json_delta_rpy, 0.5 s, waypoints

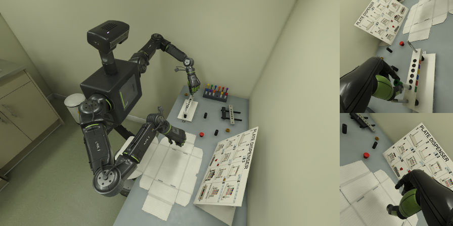R 414 -104 173, 0 0 -100, 94 33 0, 28, tips 15 17 124, 15 76 125, 6 43 74, -10 40 66, -21 39 59. L 383 370 146, 6 -1 -100, -62 78 -4, 2, tips 16 -34 124, 16 -58 125, 7 -44 67, -10 -41 60, -22 -40 54. Base. Camera 525 -574 897, -22 66 -72, 95 32 1

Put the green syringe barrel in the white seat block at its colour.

{"right": {"position": {"x": -0.2, "y": 0.4, "z": 0.6}, "thumb": {"thumb_x": -0.2, "thumb_y": -0.8, "thumb_z": 0.0}, "index": {"index_x": 0.2, "index_y": 1.4, "index_z": 0.0}, "middle": {"middle_x": 0.0, "middle_y": 0.2, "middle_z": -0.8}, "ring": {"ring_x": 0.0, "ring_y": -0.1, "ring_z": 0.0}, "little": {"little_x": 0.7, "little_y": 0.0, "little_z": -1.5}}, "left": {"position": {"x": 0.0, "y": 0.0, "z": -16.0}, "rotation": {"roll": -0.1, "pitch": 0.0, "yaw": 0.0}, "grip": 0.00, "thumb": {"thumb_x": 0.9, "thumb_y": -5.9, "thumb_z": -1.6}, "index": {"index_x": 0.4, "index_y": 5.7, "index_z": -1.7}, "middle": {"middle_x": -0.1, "middle_y": -0.1, "middle_z": -0.4}, "ring": {"ring_x": 0.0, "ring_y": -0.8, "ring_z": -0.9}, "little": {"little_x": 0.3, "little_y": 0.0, "little_z": 0.0}}, "base": {"forward": 0.1, "left": -0.1, "turn_left": 0.0}}
